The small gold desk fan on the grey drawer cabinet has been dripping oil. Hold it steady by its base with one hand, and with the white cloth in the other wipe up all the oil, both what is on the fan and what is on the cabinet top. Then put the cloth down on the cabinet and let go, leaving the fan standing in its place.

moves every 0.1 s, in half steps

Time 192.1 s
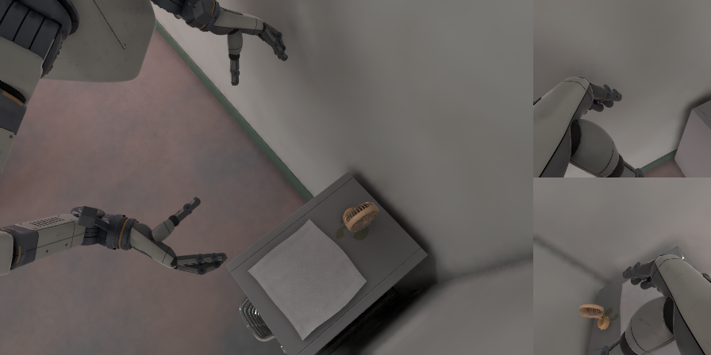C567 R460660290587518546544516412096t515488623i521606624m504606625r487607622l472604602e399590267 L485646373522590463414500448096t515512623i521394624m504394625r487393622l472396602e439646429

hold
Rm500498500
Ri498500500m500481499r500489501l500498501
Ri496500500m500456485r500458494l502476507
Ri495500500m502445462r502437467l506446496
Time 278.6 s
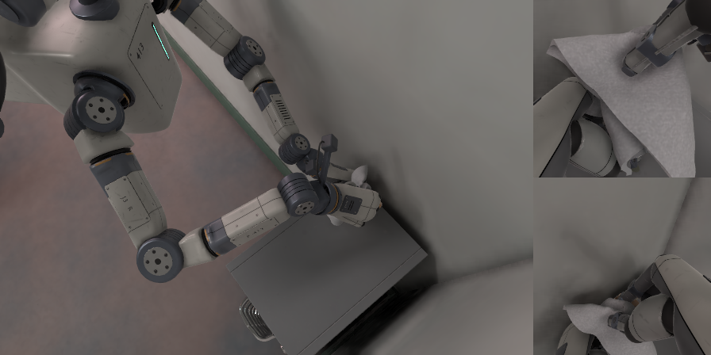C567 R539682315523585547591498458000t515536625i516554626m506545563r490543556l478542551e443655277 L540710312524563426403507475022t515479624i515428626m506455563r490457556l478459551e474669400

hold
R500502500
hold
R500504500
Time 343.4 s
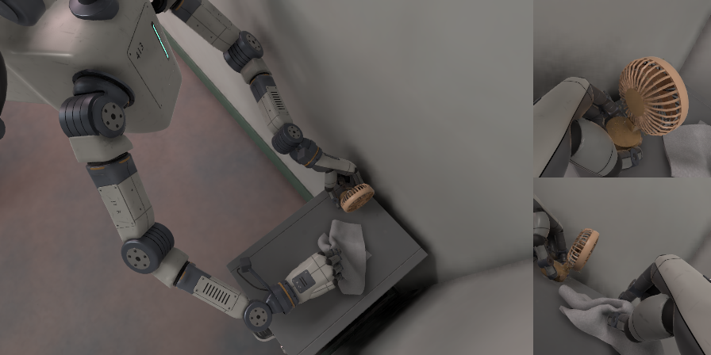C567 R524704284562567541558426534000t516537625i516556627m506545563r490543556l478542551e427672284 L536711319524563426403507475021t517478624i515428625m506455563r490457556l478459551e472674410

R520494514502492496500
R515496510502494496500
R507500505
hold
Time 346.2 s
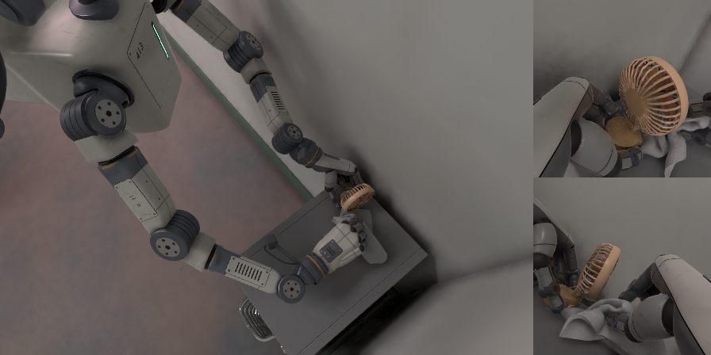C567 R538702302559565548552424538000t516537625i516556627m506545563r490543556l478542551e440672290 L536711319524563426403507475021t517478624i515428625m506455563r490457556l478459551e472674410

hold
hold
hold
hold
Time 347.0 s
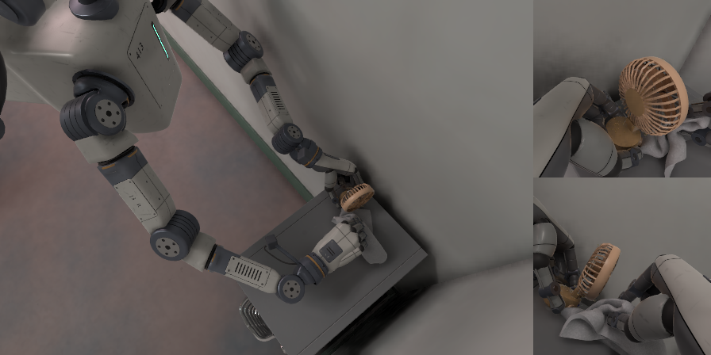C567 R538702302559565548552424538000t516537625i516556627m506545563r489543556l478542551e440672290 L536711319524563426403507475021t517478624i515428625m506455563r490457556l478459551e472674410

hold
hold
hold
hold
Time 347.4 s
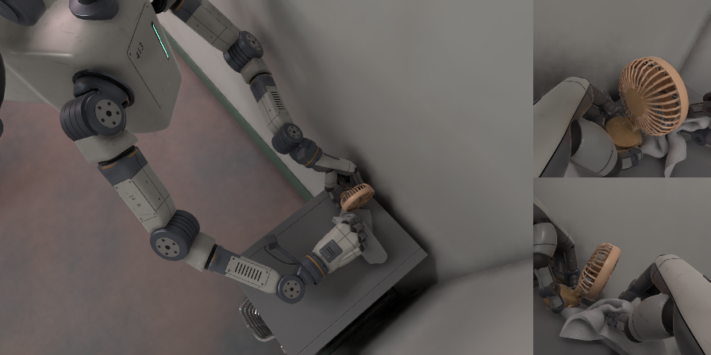C567 R538702302559565548552424538000t516537625i516556627m506545563r489543556l478542551e440672290 L536711319524563426403507475021t517478624i515428625m506455563r490457556l478459551e472674410

hold
hold
hold
hold
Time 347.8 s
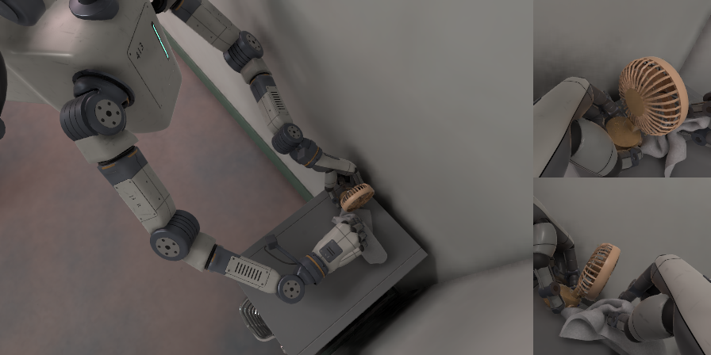C567 R538702302559565548552424538000t516537625i516556627m506545563r490543556l478542551e440672290 L536711319524563426403507475021t517478624i515428625m506455563r490457556l478459551e472674410

hold
hold
hold
hold
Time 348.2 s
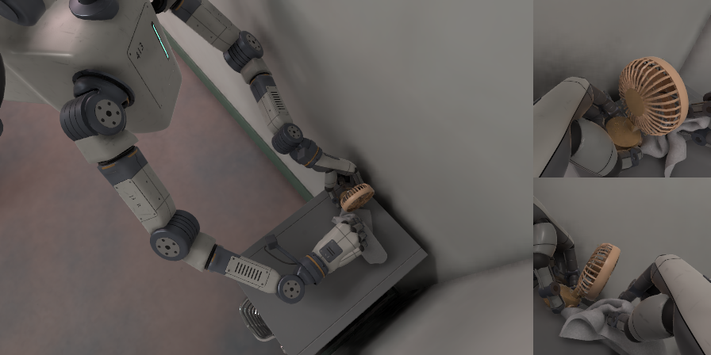C567 R538702302559565548552424538000t516537625i516556627m506545563r490543556l478542551e440672290 L536711319524563426403507475021t517478624i515428625m506455563r490457556l478459551e472674410

hold
hold
hold
hold
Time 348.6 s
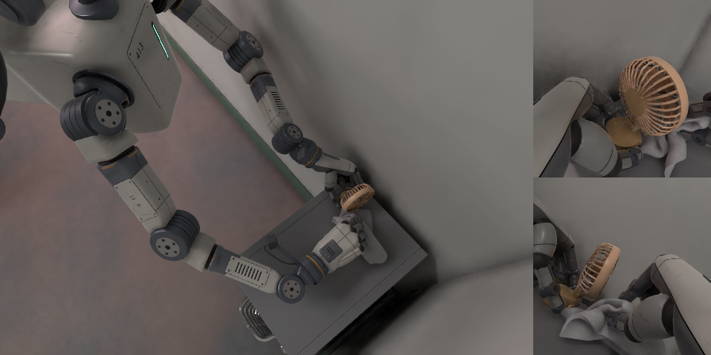C567 R538702302559565548552424538000t516537625i516556627m506545563r489543556l478542551e440672290 L536711319524563426403507475021t517478624i515428625m506455563r490457556l478459551e472674410

hold
hold
hold
hold
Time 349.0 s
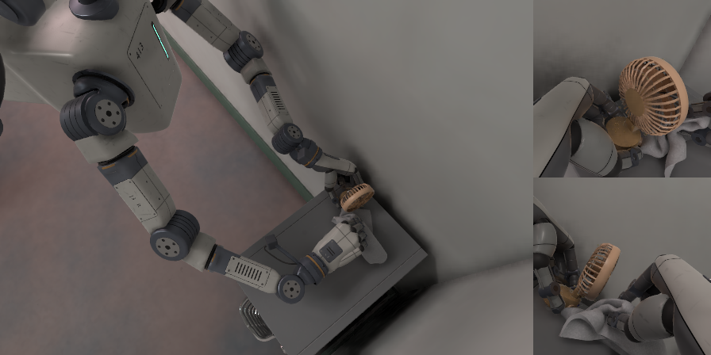C567 R538702302559565548552424538000t516537625i516556627m506545563r490543556l478542551e440672290 L536711319524563426403507475021t517478624i515428625m506455563r490457556l478459551e472674410

hold
hold
hold
hold
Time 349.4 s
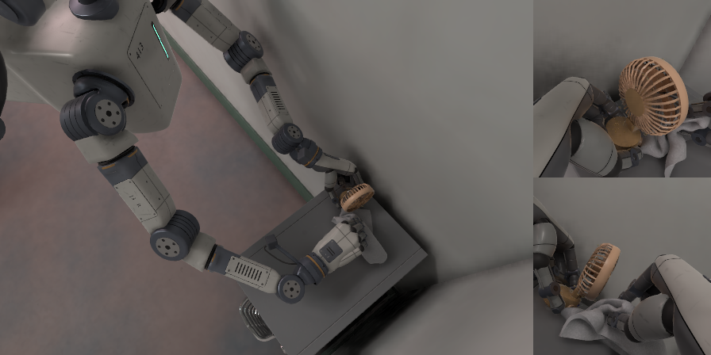C567 R538702302559565548552424538000t516537625i516556627m506545563r490543556l478542551e440672290 L536711319524563426403507475021t517478624i515428625m506455563r490457556l478459551e472674410

hold
hold
hold
hold
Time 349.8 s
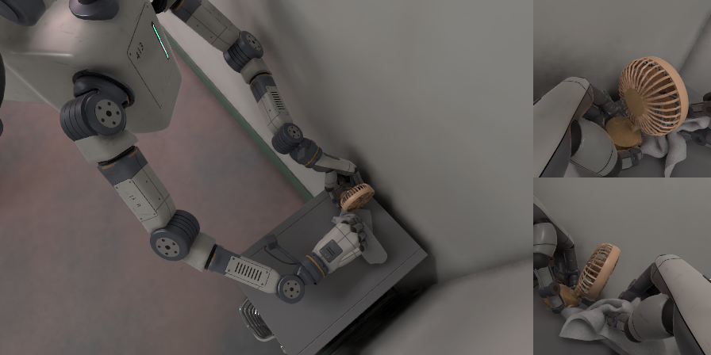C567 R538702302559565548552424538000t516537625i516556627m506545563r490543556l478542551e440672290 L536711319524563426403507475021t517478624i515428625m506455563r490457556l478459551e472674410

hold
hold
hold
hold
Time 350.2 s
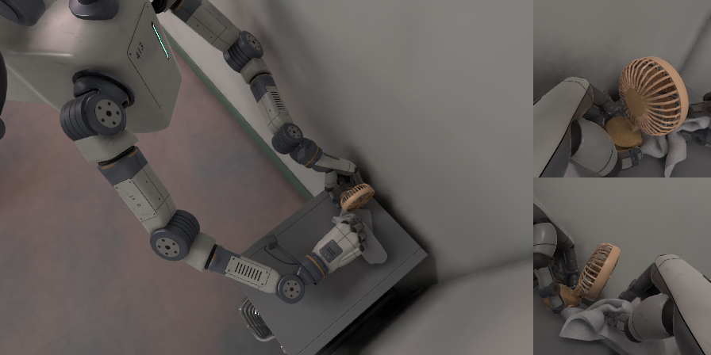C567 R538702302559565548552424538000t516537625i516556627m506545563r490543556l478542551e440672290 L536711319524563426403507475021t517478624i515428625m506455563r490457556l478459551e472674410

hold
hold
hold
hold
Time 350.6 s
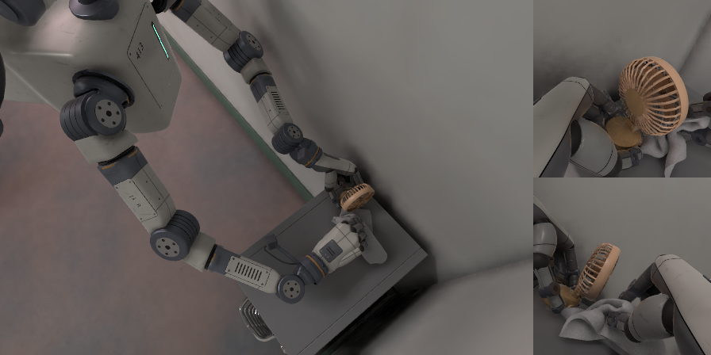C567 R538702302559565548552424538000t516537625i516556627m506545563r490543556l478542551e440672290 L536711319524563426403507475021t517478624i515428625m506455563r490457556l478459551e472674410

hold
hold
hold
hold
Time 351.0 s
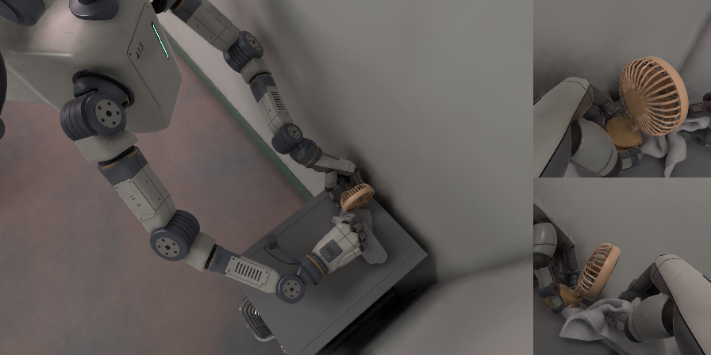C567 R538702302559565548552424538000t516537625i516556627m506545563r490543556l478542551e440672290 L536711319524563426403507475021t517478624i515428625m506455563r490457556l478459551e472674410

hold
hold
hold
hold
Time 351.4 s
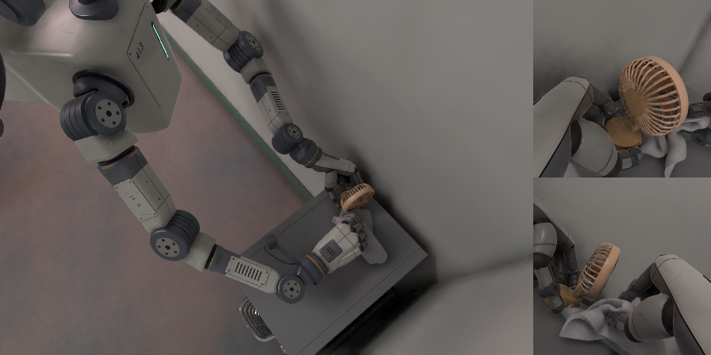C567 R538702302559565548552424538000t516537625i516556627m506545563r489543556l478542551e440672290 L536711319524563426403507475021t517478624i515428625m506455563r490457556l478459551e472674410

hold
hold
R499494503502498499500
R500488504
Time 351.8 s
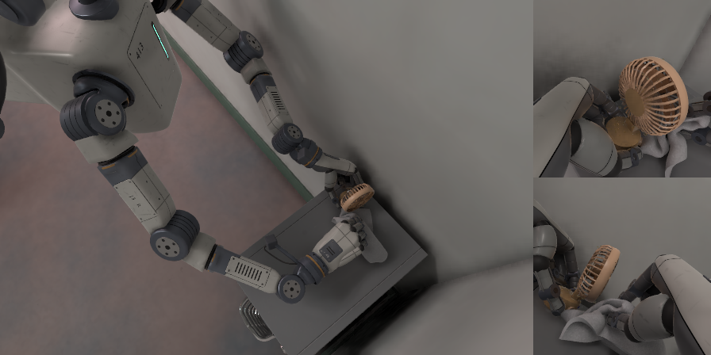C567 R538702302559564549552423538000t516537625i516556627m506545563r490543556l478542551e440672290 L536711319524563426403507475021t517478624i515428625m506455563r490457556l478459551e472674410

R505486509
R507490517
R510496522
R514500520
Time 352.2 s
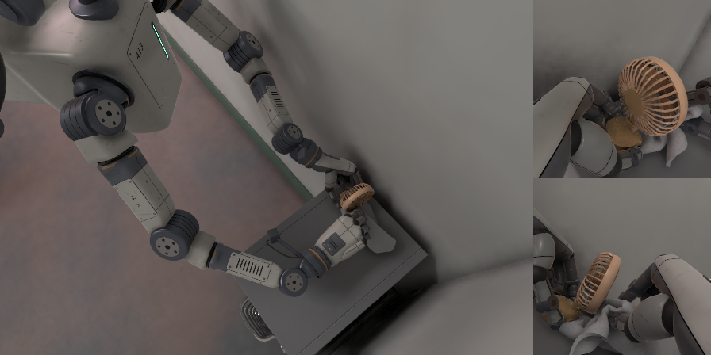C567 R539700306559564549551423538000t516537625i516556627m506545563r490543556l478542551e440673291 L536711319524563426404507475021t517478624i515428625m506455563r490457556l478459551e472674410

R520500518500502500500
R522502517500504500500
R521504516
R518504515500502500500
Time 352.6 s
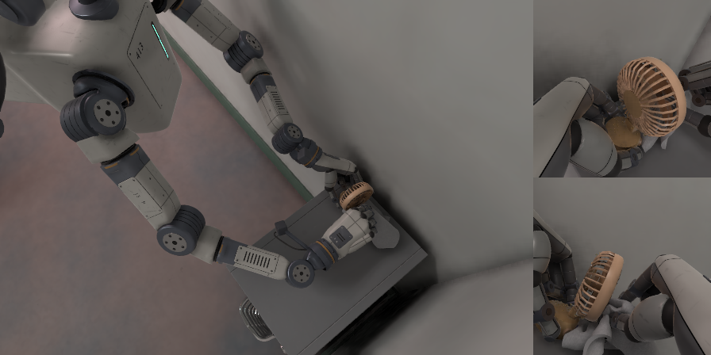C567 R544700309560564548552423537000t516537625i516556627m506545563r489543556l478542551e443673293 L536711319524563426404507475021t517478624i515428625m506455563r490457556l478459551e472674410

R503504505
R487506494
R480506489500498500500
R477502488500496500500
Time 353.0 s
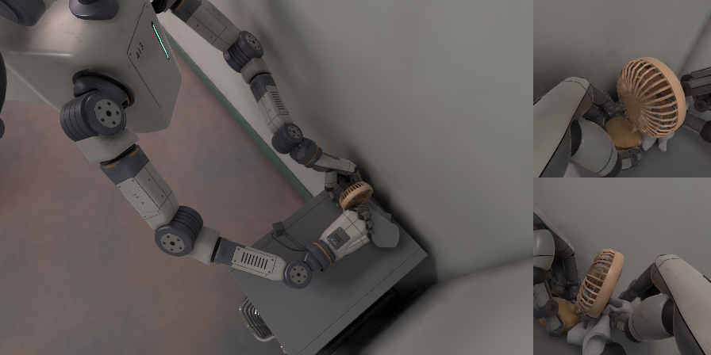C567 R542701308560564548552423538000t516537625i516556627m506545563r490543556l478542551e442674293 L536711319524563426404507475021t517478624i515428625m506455563r490457556l478459551e472674410

R476500486
R479498487
R481496483500498500500
R484492481
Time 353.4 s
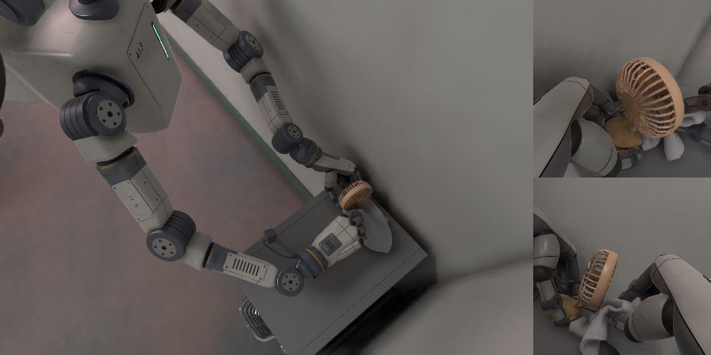C567 R537700304559564549552423538000t516537625i516556627m506545563r490543556l478542551e438674291 L536711319524563426403507475021t517478624i515428625m506455563r490457556l478459551e472674410

R488492479
R492490479500502500500e488492484
R495490480500504500500e489492485
R494492482
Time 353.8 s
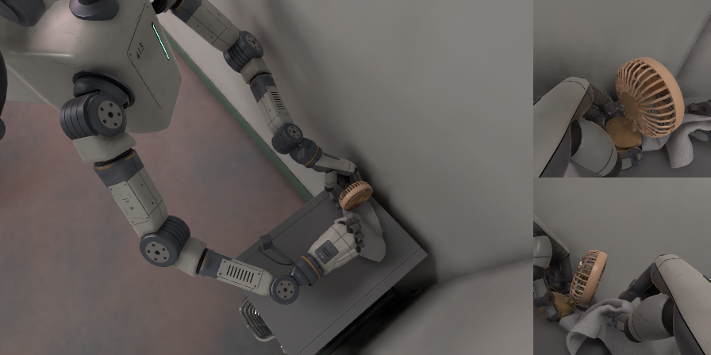C567 R535698300560564548552423538000t516537625i516556627m506545563r490543556l478542551e435672288 L536711319524563426403507475021t517478624i515428625m506455563r490457556l478459551e472674410

R496494486502502499500
R497496488
hold
hold
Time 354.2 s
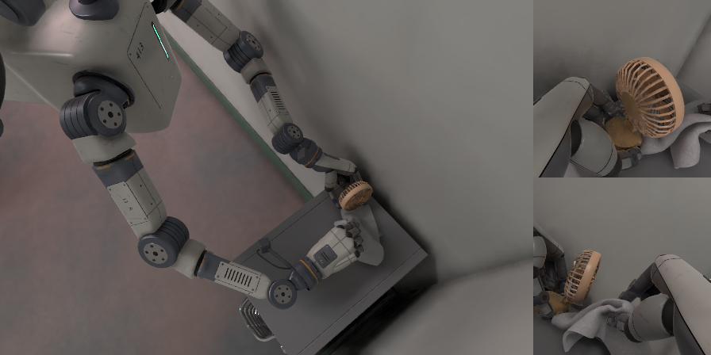C567 R535697298561564548552423536000t516537625i516556627m506545563r489543556l478542551e435672287 L536711319524563426403507475021t517478624i515428625m506455563r490457556l478459551e472674410

hold
hold
hold
hold
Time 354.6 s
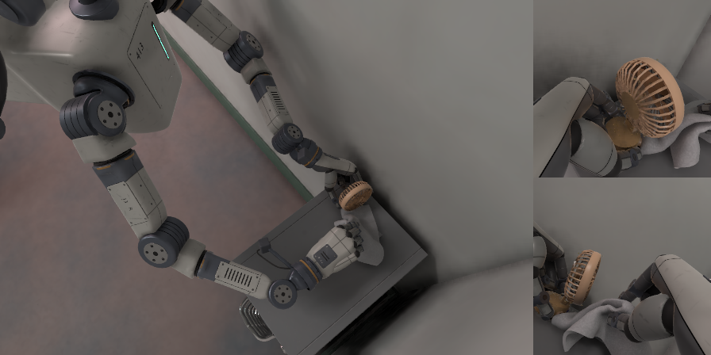C567 R535697298561564548552423536000t516537625i516556627m506545563r490543556l478542551e435672287 L536711319524563426403507475021t517478624i515428625m506455563r490457556l478459551e472674410

hold
R496492498502504508500
R493482495507508517500
R487474494512510521500
